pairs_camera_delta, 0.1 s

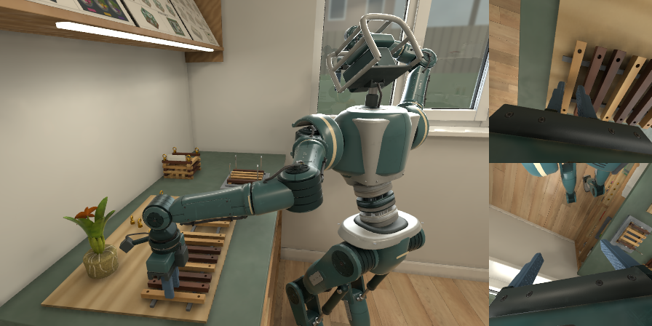R 450 -330 1176, 2 94 34, -89 17 -43, 110. L -175 301 652, 2 94 34, 13 -34 93, 24. Base. Camera 550, -2 -94 -34

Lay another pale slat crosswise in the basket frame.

R: position x=+0 y=+0 z=+0 | L: position x=+0 y=+17 z=+6 rotation rx=+0.0 ry=+0.0 rz=+0.1 | base forward=+0 left=+0 turn_left=+0.0
